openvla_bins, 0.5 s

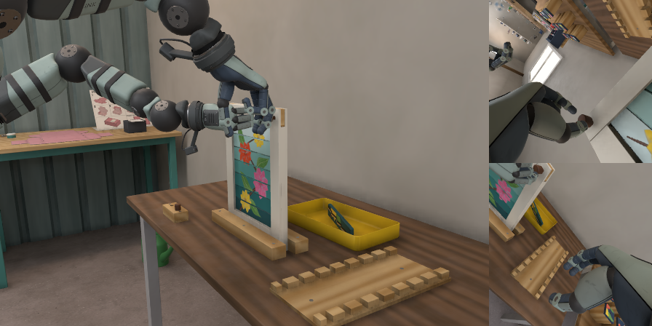R -1 -55 680, 3 98 21, 87 -13 47, 40, tips 13 13 104, 20 65 106, 5 66 105, -8 34 55. L 27 -95 935, 90 -12 43, -44 -19 88, 7, tips 14 -26 104, 13 -56 104, 5 -38 52, -8 -37 46. Base. Camera 422, -3 -98 -21

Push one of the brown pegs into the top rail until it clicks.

128 128 128 128 128 128 126 128 128 128 128 128 128 128 128 128 128 128 128 122 129 124 128 128 128 57 127 131 128 128 127 128 128 129 135 128 130 134 128 128 128
